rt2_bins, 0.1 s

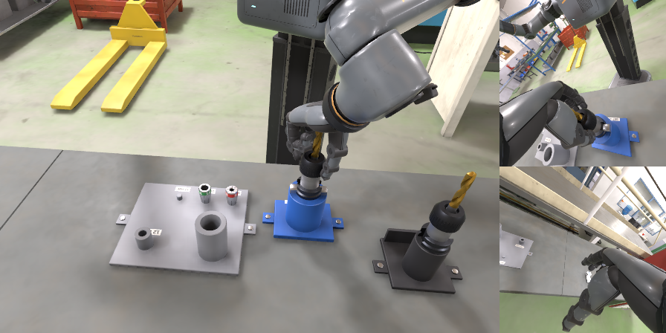R 561 -230 343, 0 0 -100, 100 0 0, 96, tips 17 -13 122, 29 106 124, 6 107 125, -18 107 121. L 570 288 154, 1 1 -100, 52 86 1, 44, tips 17 -16 123, 26 -76 125, 6 -76 125, -13 -42 58. Base. Camera 1011 411 519, -66 -37 -65, -50 87 2

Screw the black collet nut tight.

0 128 128 128 128 128 128 0 128 128 128 128 128 128 128 128 128 128 128 128 128 127 129 128 128 173 139 128 128 128 128 128 128 128 128 128 128 128 129 128 128 128
